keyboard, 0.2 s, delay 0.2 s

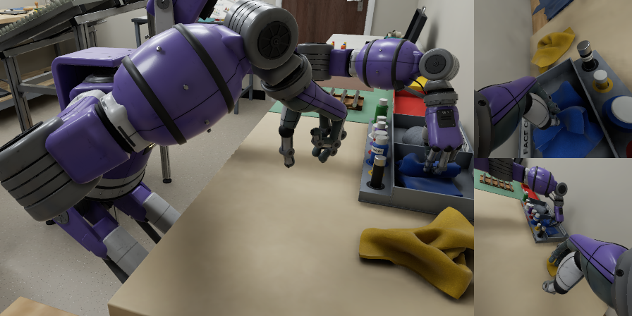R 106 261 535, -4 100 8, 90 0 44, 40, tips 15 19 125, 24 74 125, 6 74 125, -10 40 66. L 436 405 767, 12 97 20, 7 -21 98, 2, tips 12 -32 125, 23 -48 125, 6 -50 126, -10 -43 55. Base. Camera 455, 0 45 89, 100 0 0

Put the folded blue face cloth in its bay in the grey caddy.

L> z28 thumb -2 44 10 index 5 -39 6 middle 1 -36 6 ring 0 3 6
